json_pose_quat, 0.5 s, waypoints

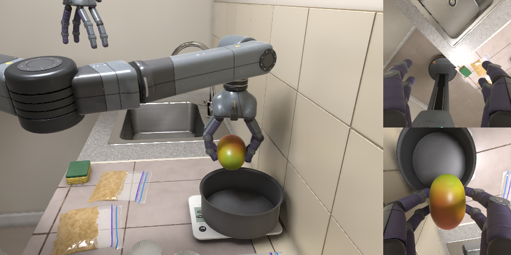R 550 -687 153, 1 0 -100, -55 84 0, 67, tips 22 -43 176, 22 43 176, -22 44 176, -22 -44 176. L 529 -79 398, 0 0 -100, 0 -100 0, 151, tips 22 88 176, 22 -88 176, -22 -88 176, -22 88 176. Camera -82 -1066 536, 71 58 -39, 63 -77 0
{"right": {"position": [0.550, -0.687, 0.153], "rotation": [0.003, -0.285, 0.958, 0.001], "gripper": 0.067, "thumb": [0.022, -0.043, 0.176], "index": [0.022, 0.043, 0.176], "middle": [-0.022, 0.044, 0.176], "ring": [-0.022, -0.044, 0.176]}, "left": {"position": [0.529, -0.079, 0.398], "rotation": [0.000, -1.000, 0.000, 0.000], "gripper": 0.151, "thumb": [0.022, 0.088, 0.176], "index": [0.022, -0.088, 0.176], "middle": [-0.022, -0.088, 0.176], "ring": [-0.022, 0.088, 0.176]}}

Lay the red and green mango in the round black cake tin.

{"right": {"position": [0.499, -0.749, 0.149], "rotation": [0.002, -0.285, 0.959, 0.001], "gripper": 0.052, "thumb": [0.022, -0.035, 0.175], "index": [0.022, 0.030, 0.173], "middle": [-0.022, 0.032, 0.174], "ring": [-0.022, -0.030, 0.174]}, "left": {"position": [0.529, -0.078, 0.398]}}
